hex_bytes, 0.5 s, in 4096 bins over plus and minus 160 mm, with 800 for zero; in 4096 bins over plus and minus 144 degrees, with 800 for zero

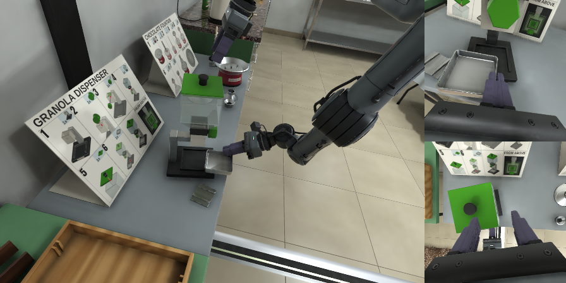R 43 262 683, -35 94 -1, -1 0 100, 60. L 119 595 629, -87 49 7, 8 -1 100, 2. Base. Camera 667, 7 66 75, 99 -11 0

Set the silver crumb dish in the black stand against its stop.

8008008008008008005DF6B9A267648408007DDFFF800800800
